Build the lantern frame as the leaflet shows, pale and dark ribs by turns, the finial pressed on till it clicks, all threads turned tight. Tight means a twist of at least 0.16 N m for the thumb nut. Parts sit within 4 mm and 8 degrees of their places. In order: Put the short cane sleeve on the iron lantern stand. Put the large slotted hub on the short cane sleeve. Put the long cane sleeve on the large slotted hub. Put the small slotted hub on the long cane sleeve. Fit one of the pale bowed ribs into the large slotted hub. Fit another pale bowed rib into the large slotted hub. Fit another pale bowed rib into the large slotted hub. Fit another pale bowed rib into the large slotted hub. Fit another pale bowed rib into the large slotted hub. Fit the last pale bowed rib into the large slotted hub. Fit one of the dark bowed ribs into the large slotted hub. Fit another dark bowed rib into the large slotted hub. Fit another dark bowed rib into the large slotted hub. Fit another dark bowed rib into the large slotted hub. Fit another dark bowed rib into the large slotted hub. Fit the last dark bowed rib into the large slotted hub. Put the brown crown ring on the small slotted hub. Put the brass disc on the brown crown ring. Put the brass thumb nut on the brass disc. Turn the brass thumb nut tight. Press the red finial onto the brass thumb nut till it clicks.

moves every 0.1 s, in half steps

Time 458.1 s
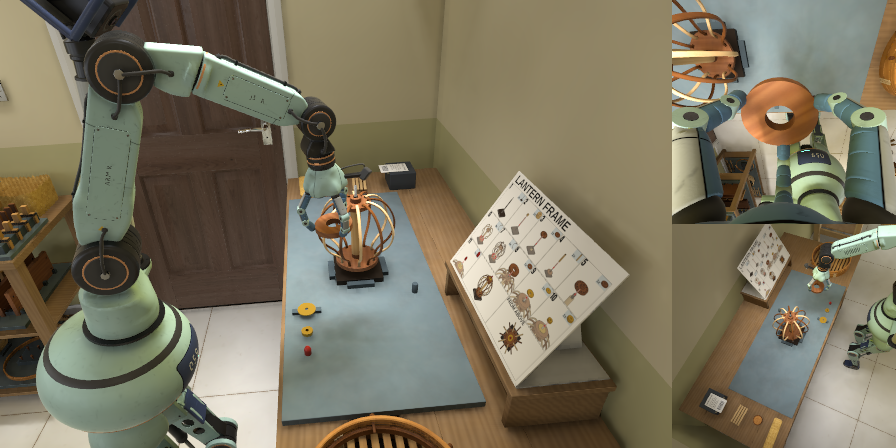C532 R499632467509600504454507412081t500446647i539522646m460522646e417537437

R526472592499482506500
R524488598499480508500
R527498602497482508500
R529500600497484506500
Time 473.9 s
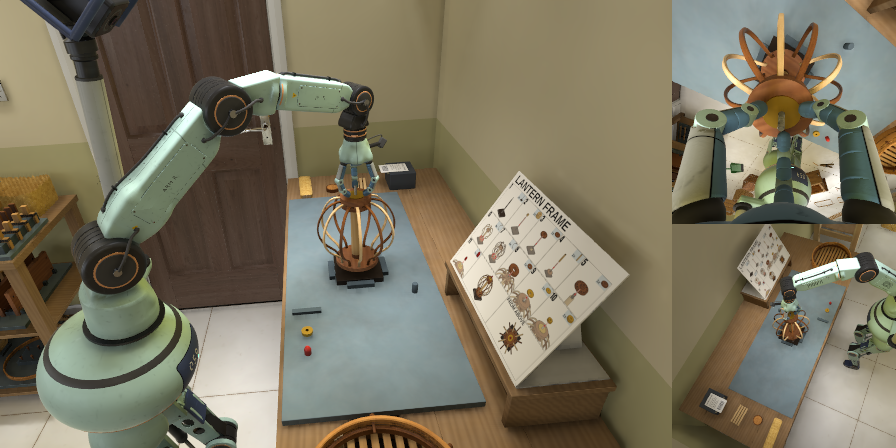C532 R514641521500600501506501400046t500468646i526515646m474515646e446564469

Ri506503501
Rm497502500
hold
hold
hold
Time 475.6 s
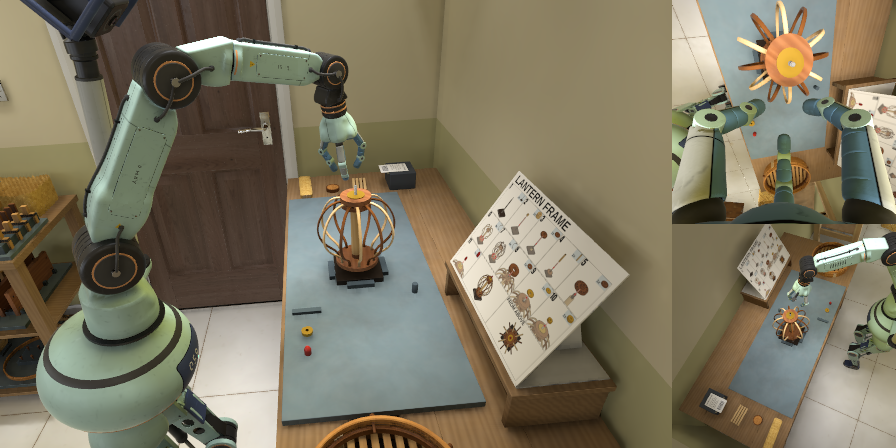C532 R507619507513599510588493453050t500467647i529516646m471517647e428545452

R482536464489436495500
R480546464490434497500
R480550466490436497500
R480552466490436497500
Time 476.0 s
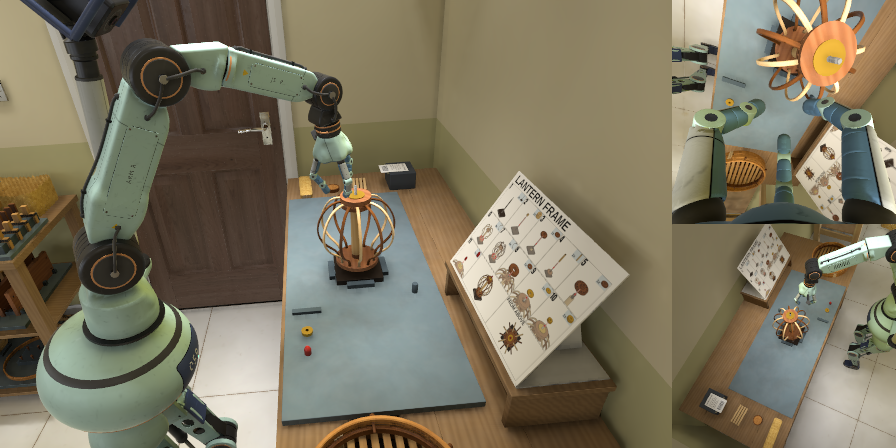C532 R503628500512599508599489494050t500467647i529516646m471517647e425542449

R482552464490436499500
R482550464490436499500
R482550464490436499500
R480552464492434499500
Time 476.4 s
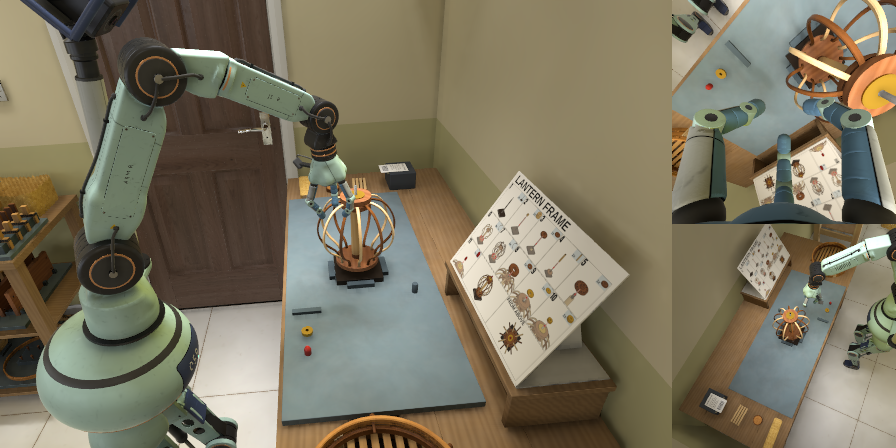C532 R499639492510599506590489542050t500467647i529516646m471517647e424542447

R480552464492436499500
R480552464492436499500
R480552464492436499500
R480552464492434499500
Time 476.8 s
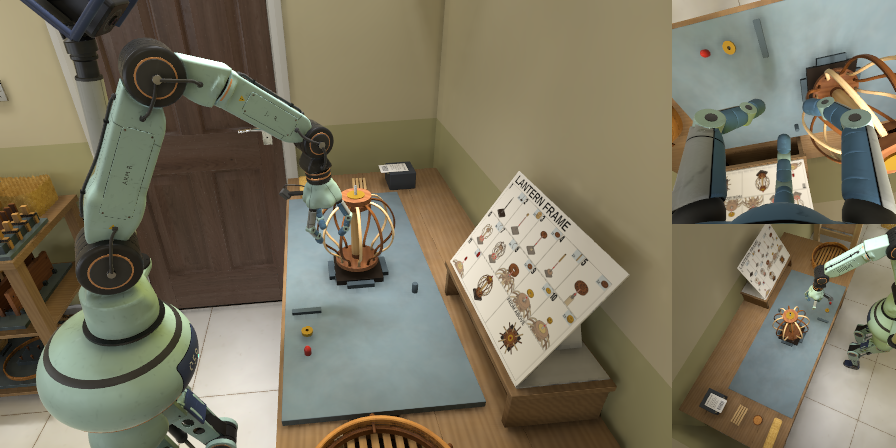C532 R495651484508600505560491580050t500467647i529516646m471517647e425542445

R480552464492434499500
R480552464494436501500
R482552464494436501500
R482552462494436501500
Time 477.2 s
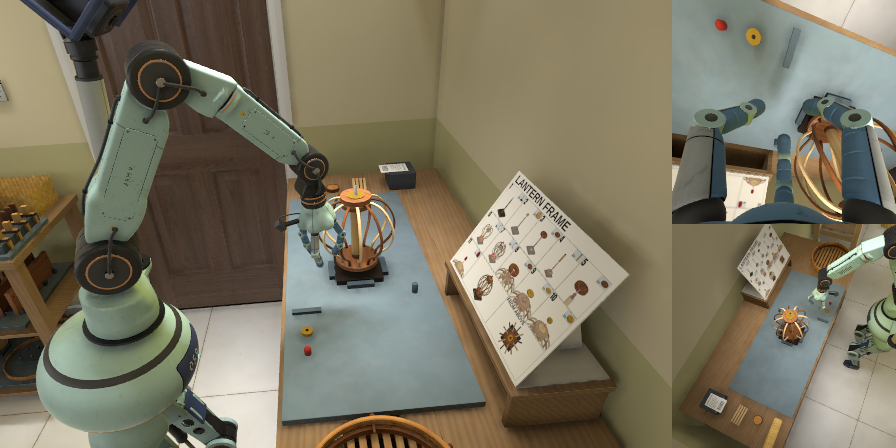C532 R490664474506600504509496600050t500467647i529516646m471517647e427543444

R480552462494434501500
R480552464494436501500
R480554464494436501500
R480554462494434501500
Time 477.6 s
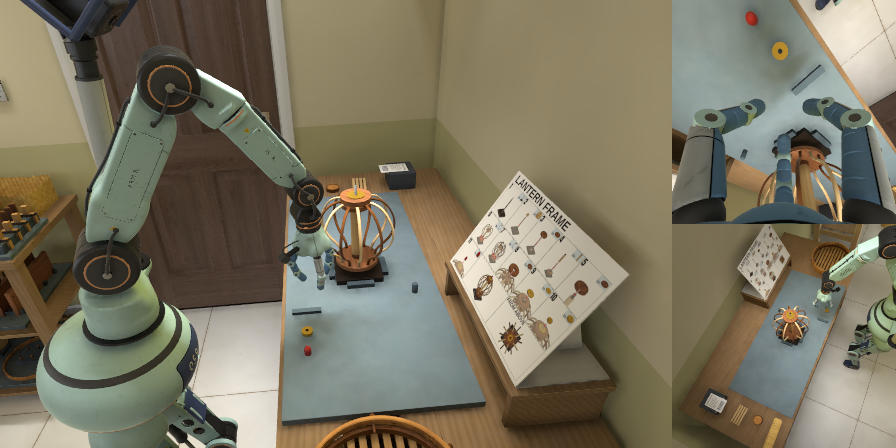C532 R486676466504600502461500592050t500467647i529516646m471517647e432545444

R480554462496434502500
R480552464496436502500
R480552464496438502500
R480550464498440502500
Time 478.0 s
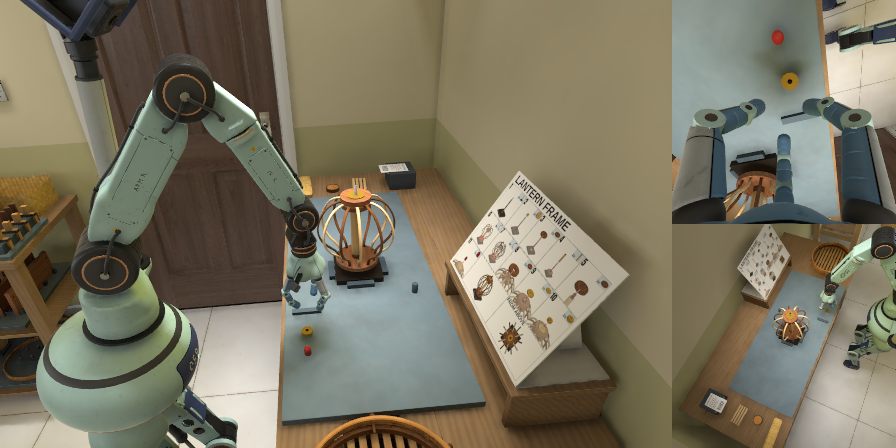C532 R481687458501600501422500563050t500467647i529516646m471517647e438548443

R485540469498450502500
R490528481498466502500
R495516490498482500500
R497508494500492500500
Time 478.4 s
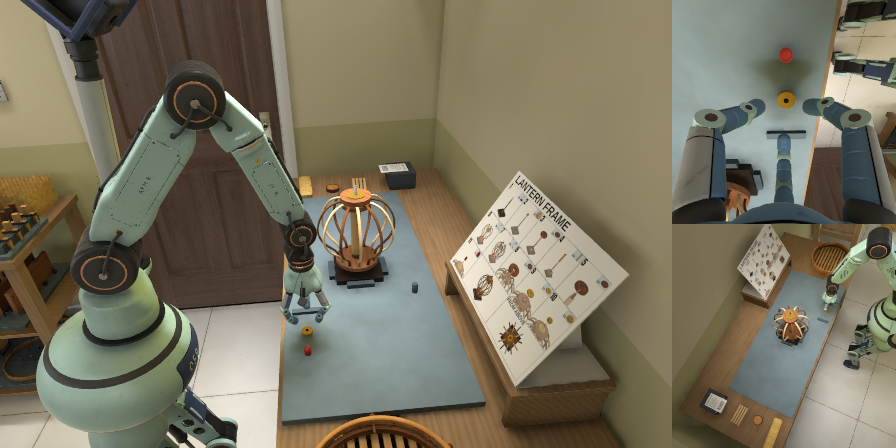C532 R480693454500600500410500545050t500467647i529516646m471517647e442551443

hold
hold
hold
R498516502
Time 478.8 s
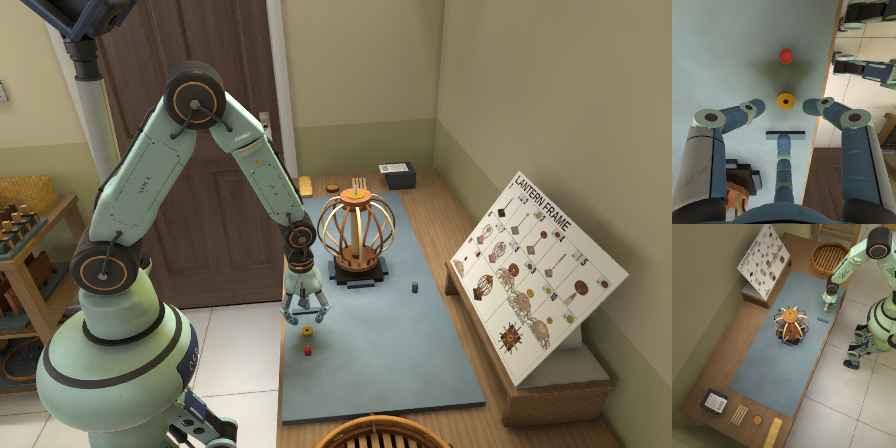C532 R480693454500600501410500544050t500467647i529516646m471517647e443552442

R496534502
R496546502498498500500
R498548500
R498542500
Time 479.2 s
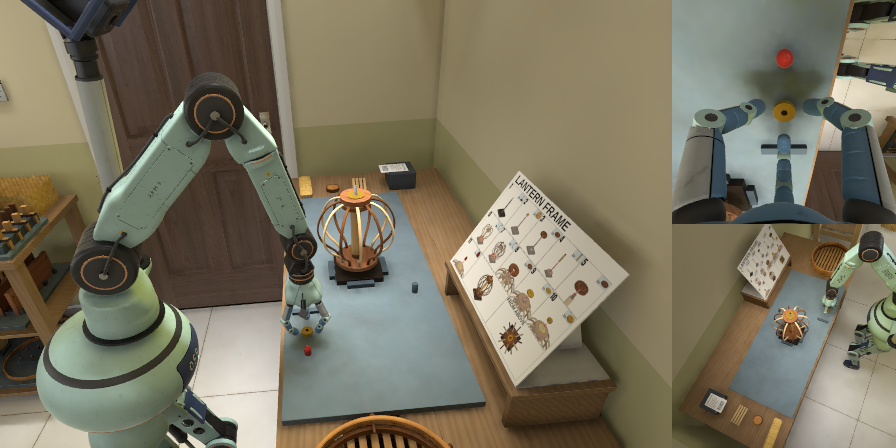C532 R479703454499600500410500543050t500467647i529516646m471517647e449557445

R500534500
R500520500
hold
hold
Rt500507500i495498500m505497500
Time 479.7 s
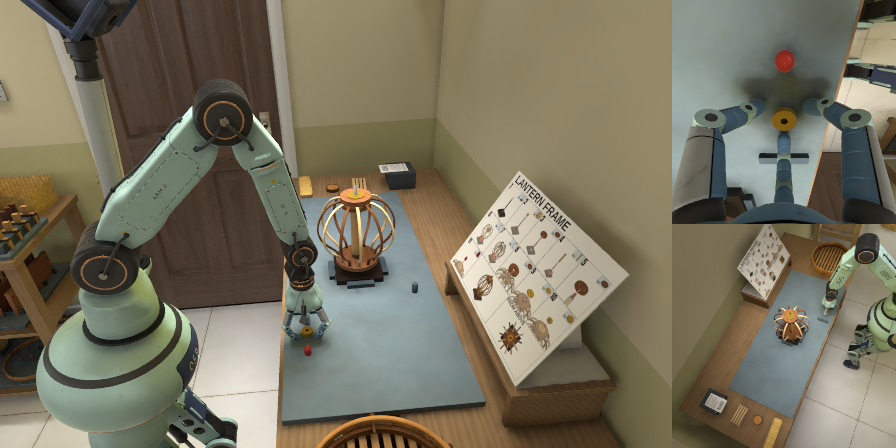C532 R479706454500600500410500543050t500467647i529516646m471517647e452561446

Rt500513500i490495500m510494500
Rt500513500i490495500m510494500
Rt500506500i490494500m511494500
Rt500506500i496498500m505497500
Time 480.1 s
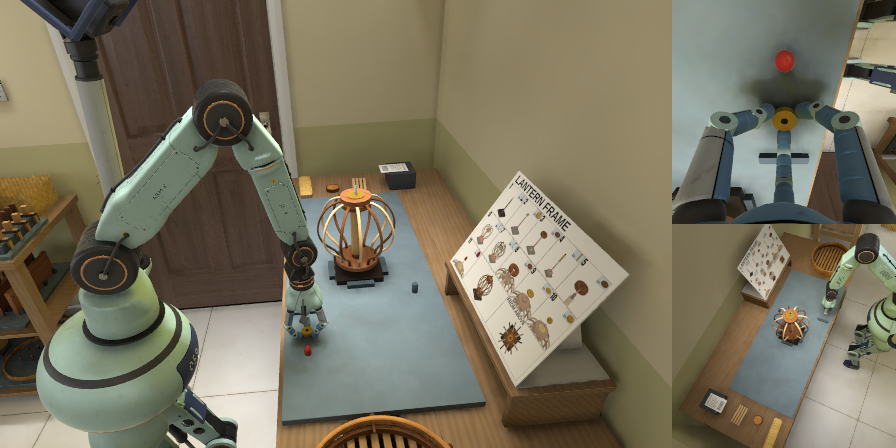C532 R479706454500600500410500543028t500479647i519511647m480511647e452561446

Rt500502499i500499500m501499499
Rt500508496i493496496m508495495
Rt500514493i485492492m516490491
Rt500517491i479489488m521487487
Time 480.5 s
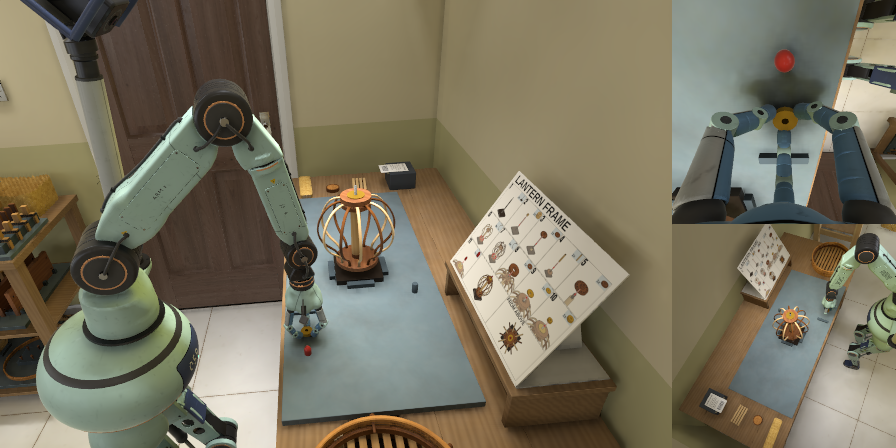C532 R479706454500600500410500543025t500481646i519510646m481511646e452561446

Rt500511495i486493493m515491492
Rt500510496
hold
hold
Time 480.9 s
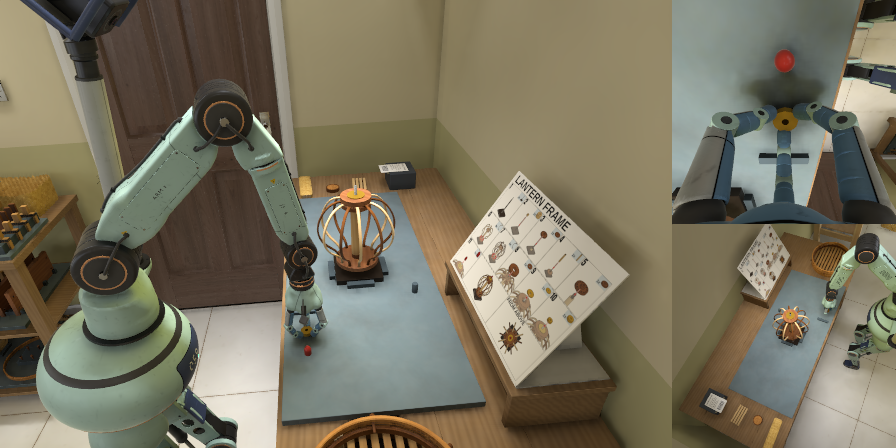C532 R479706454500600500410500543024t500482646i518510646m481511646e452561446

R500480500
R500460502
R505442510500496498500
R508430517500492498500
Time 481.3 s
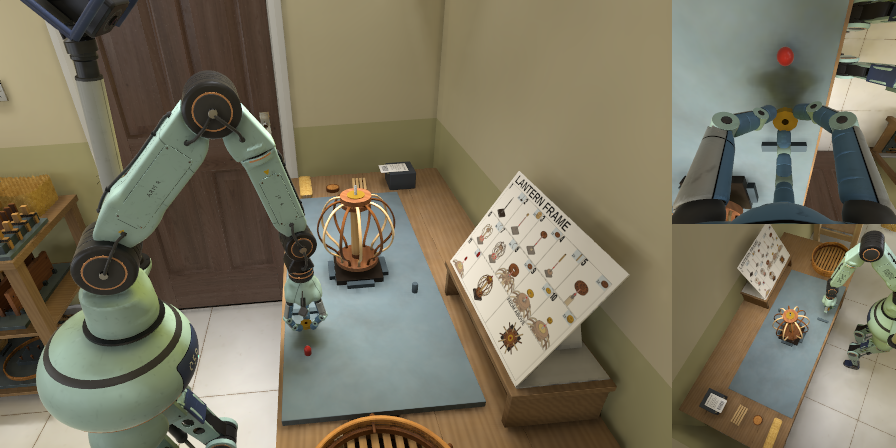C532 R479699455501600500409501542024t500482646i518510646m481511646e447555445

R515416529500486498500
R520410540500480498500
R523406546502478498500t500512494i484494492m517490491
R523406546502478498500t500514494i482493491m519489490
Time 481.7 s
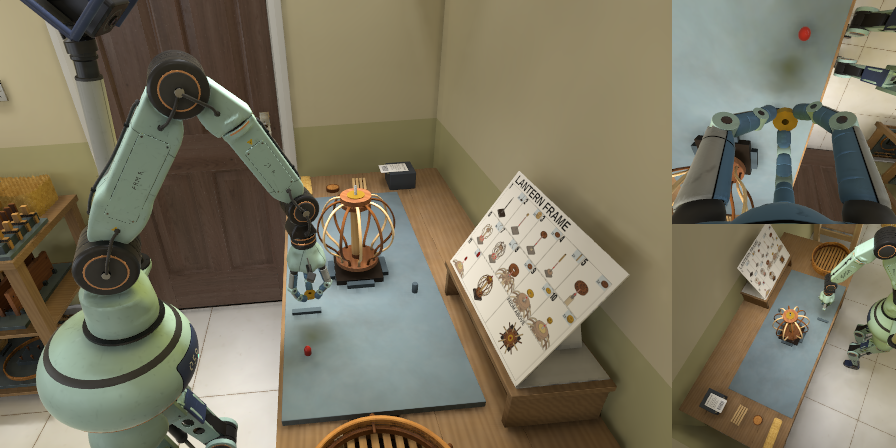C532 R483679463503600500405502530024t500482646i518510646m481511646e434546444

R523406544502478498500t500515492i480491489m521488488
R523408544500480498500t500515493
R525408546500480496500
R525408546502480496500
